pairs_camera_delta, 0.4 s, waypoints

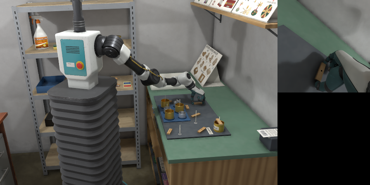R 422 72 2010, 3 93 36, 100 -5 4, 39, tips 15 9 124, 15 83 125, 6 44 74, -10 40 66, -21 39 59. Base. Camera 850, -3 -93 -37

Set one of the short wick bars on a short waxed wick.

position x=+0 y=-2 z=-1 grip=-18 thumb thumb_x=+0 thumb_y=+8 thumb_z=+0 index index_x=+1 index_y=-8 index_z=+0 middle middle_x=+0 middle_y=+0 middle_z=-2 ring ring_x=+0 ring_y=+0 ring_z=-3 little little_x=+0 little_y=+0 little_z=-2 | base forward=+0 left=+0 turn_left=+0.0
